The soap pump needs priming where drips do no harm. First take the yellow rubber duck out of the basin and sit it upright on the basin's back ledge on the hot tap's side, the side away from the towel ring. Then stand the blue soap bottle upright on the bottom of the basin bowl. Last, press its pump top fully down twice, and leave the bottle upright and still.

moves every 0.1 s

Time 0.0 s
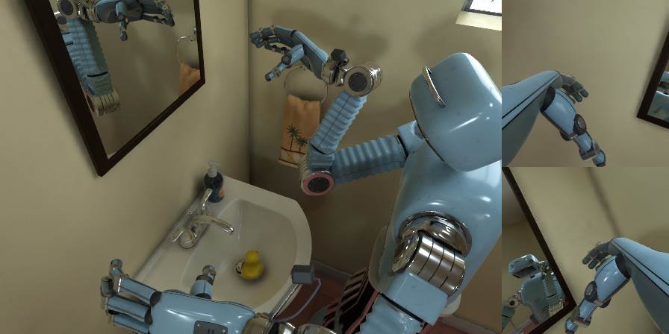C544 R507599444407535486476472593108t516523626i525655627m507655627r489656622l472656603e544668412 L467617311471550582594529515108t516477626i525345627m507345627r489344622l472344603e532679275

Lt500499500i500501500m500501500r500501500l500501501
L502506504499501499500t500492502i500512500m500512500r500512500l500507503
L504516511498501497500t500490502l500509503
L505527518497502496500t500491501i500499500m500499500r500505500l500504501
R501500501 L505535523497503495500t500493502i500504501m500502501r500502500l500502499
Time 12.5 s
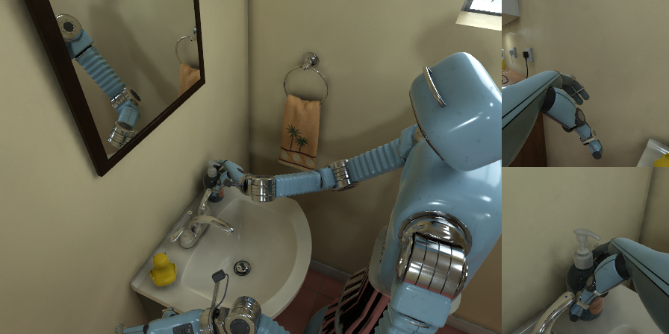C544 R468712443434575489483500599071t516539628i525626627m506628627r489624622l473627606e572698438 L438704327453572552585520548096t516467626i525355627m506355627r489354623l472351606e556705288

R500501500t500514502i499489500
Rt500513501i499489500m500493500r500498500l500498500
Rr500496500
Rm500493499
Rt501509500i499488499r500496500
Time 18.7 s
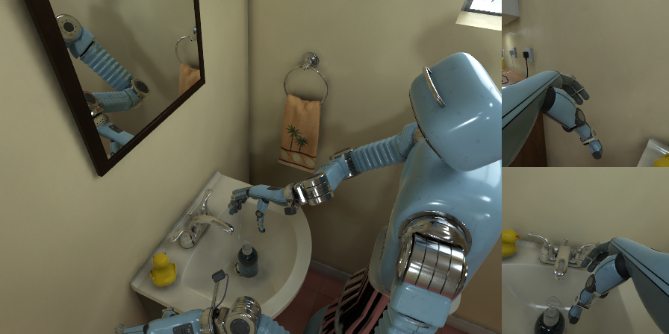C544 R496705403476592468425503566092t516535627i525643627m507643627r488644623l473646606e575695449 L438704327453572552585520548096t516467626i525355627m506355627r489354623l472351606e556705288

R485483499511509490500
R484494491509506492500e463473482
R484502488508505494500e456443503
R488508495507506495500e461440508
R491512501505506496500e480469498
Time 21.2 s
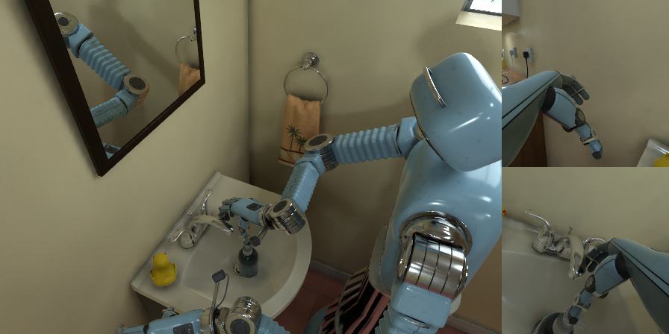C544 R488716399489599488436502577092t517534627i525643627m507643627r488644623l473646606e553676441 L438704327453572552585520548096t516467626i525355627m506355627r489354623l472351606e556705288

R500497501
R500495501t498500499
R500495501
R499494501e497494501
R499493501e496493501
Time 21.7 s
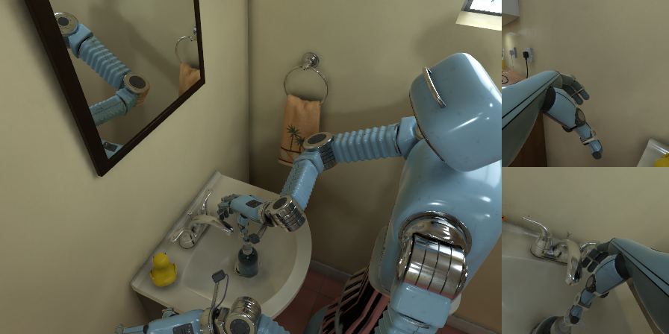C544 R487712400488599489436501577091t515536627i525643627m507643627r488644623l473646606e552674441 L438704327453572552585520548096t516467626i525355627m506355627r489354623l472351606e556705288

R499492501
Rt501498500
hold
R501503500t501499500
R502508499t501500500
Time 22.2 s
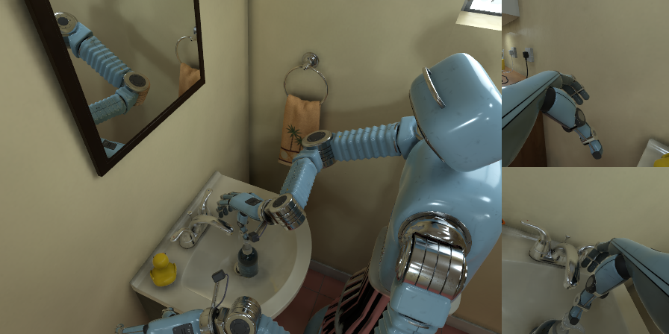C544 R487710400488599490436500577092t515535627i525643627m507643627r488644623l473646606e552673441 L438704327453572552585520548096t516467626i525355627m506355627r489354623l472351606e555705288

R502510499
R502509499
R502510500
R502512500
R502513499
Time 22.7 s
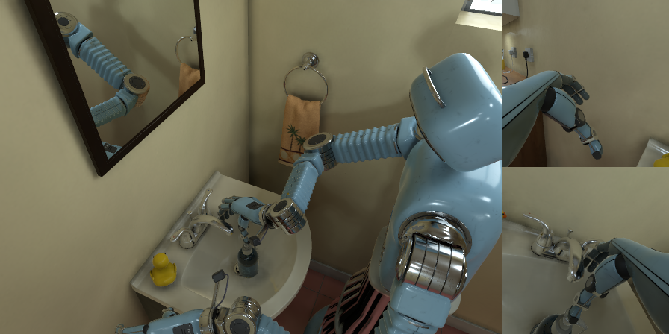C544 R488714399488599489436501577092t517535627i525643627m507643627r488644623l473646606e553675441 L438704327453572552585520548096t516467626i525355627m506355627r489354623l472351606e555705288

R503513499t499500500
hold
R502509500
hold
Rt498499500
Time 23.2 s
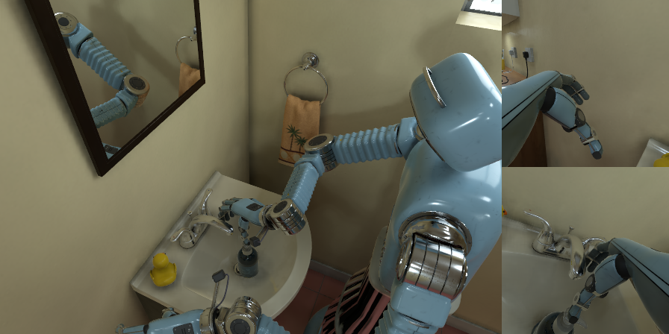C544 R488716399488599488436502577092t517535627i525643627m507643627r488644623l473646606e553676441 L438704327453572552585520548096t516467626i525355627m506355627r489354623l472351606e556705288

hold
hold
R501505500t498500500
R500500500
R500497501t498500500
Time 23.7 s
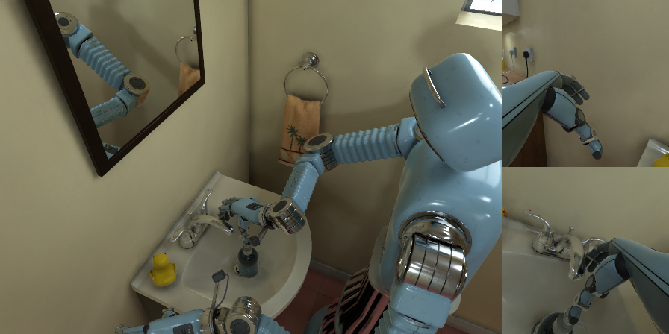C544 R488715399489599488436502577092t516534627i525643627m507643627r488644623l473646606e553676441 L438704327453572552585520548096t516467626i525355627m506355627r489354623l472351606e556705288

R500495501
R499494501
R499493501e497493501
R499492501
R499490501
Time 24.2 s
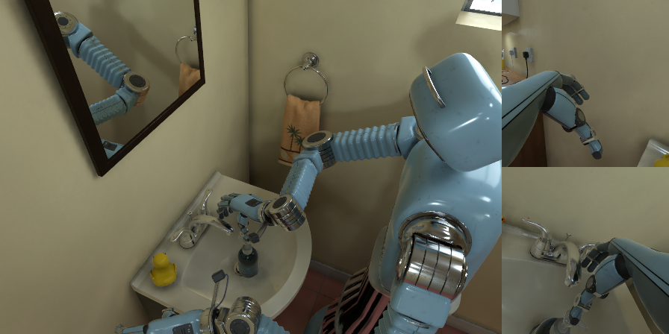C544 R487711400488599490436501577092t515535627i525643627m507643627r488644623l473646606e552673441 L438704327453572552585520548096t516467626i525355627m506355627r489354623l472351606e556705288

R500486500t501500500
R502482499e494488502
R508478496e487465507
R515476493e482446508
R520478491500500500500e484444504
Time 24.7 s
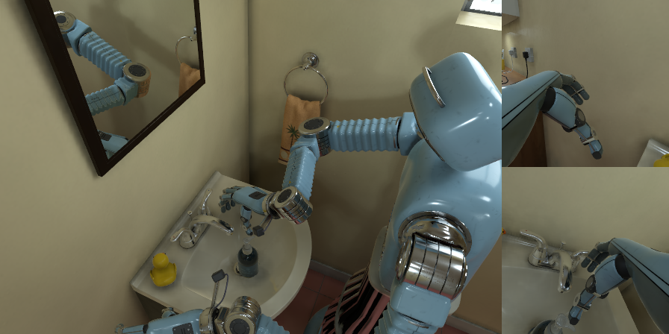C544 R490701398487599490436499577092t516534627i525643627m507643627r488644623l473646606e546659443 L438704327453572552585520548096t516467626i525355627m506355627r489354623l472351606e556705288

R521483490e488453499
R517488492e492465496
R512492494e495477496
R506496497e497488497
hold
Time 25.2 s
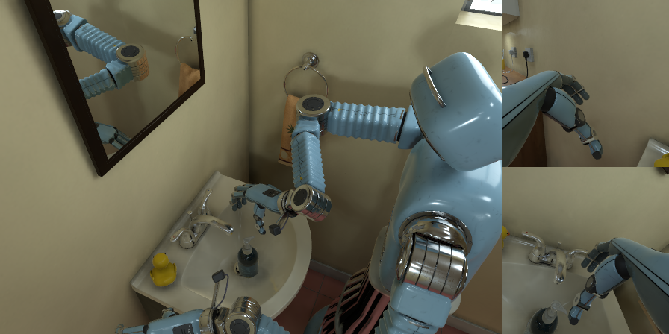C544 R498695394487599490436499577092t516534627i525643627m507643627r488644623l473646606e542643442 L438704327453572552585520548096t516467626i525355627m506355627r489354623l472351606e556705288

hold
hold
R501500500
hold
hold
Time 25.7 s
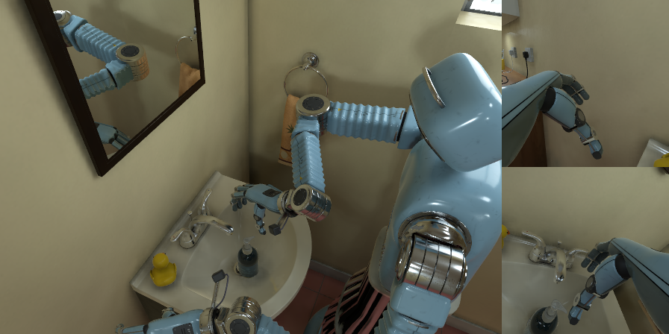C544 R498695394488599490436500577092t516534627i525643627m507643627r488644623l473646606e542643442 L438704327453572552585520548096t516467626i525355627m506355627r489354623l472351606e556705288

hold
hold
hold
hold
hold
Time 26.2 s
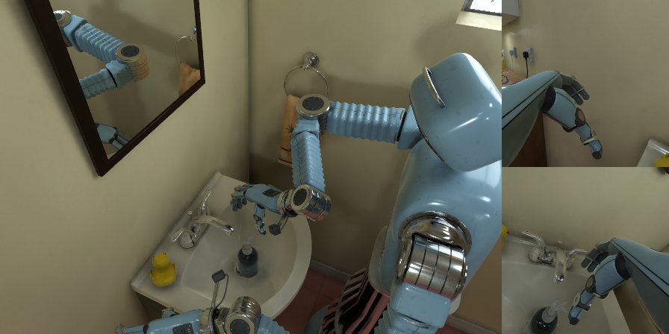C544 R498695394488599490436500577092t516534627i525643627m507643627r488644623l473646606e542643442 L438704327453572552585520548096t516467626i525355627m506355627r489354623l472351606e556705288

hold
hold
hold
hold
hold
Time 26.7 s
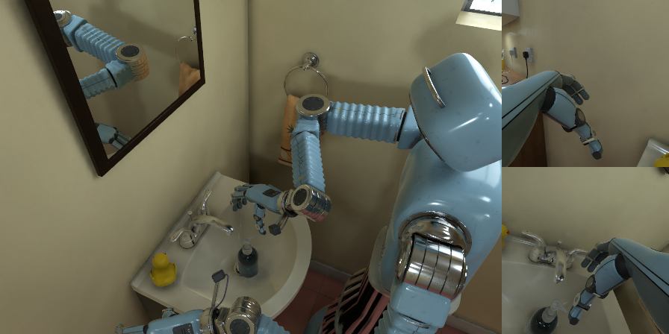C544 R498695394488599490436500577092t516534627i525643627m507643627r488644623l473646606e542643442 L438704327453572552585520548096t516467626i525355627m506355627r489354623l472351606e556705288

hold
hold
hold
hold
hold
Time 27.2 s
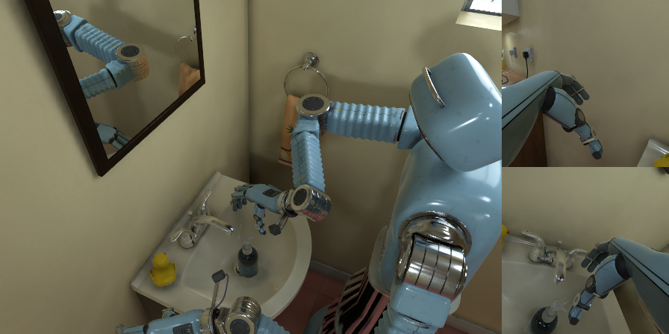C544 R498695394488599490436500577092t516534627i525643627m507643627r488644623l473646606e542643442 L438704327453572552585520548096t516467626i525355627m506355627r489354623l472351606e556705288

hold
hold
hold
hold
hold
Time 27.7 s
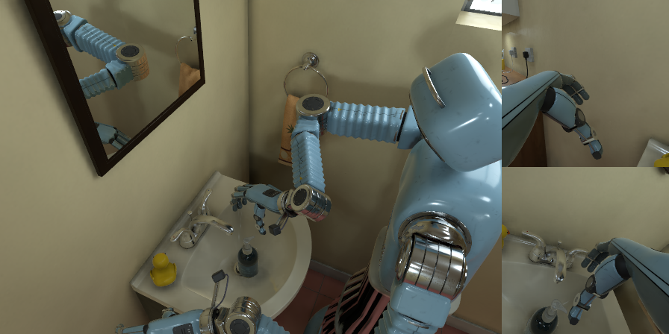C544 R498695394488599490436500577092t516534627i525643627m507643627r488644623l473646606e542643442 L438704327453572552585520548096t516467626i525355627m506355627r489354623l472351606e556705288

done
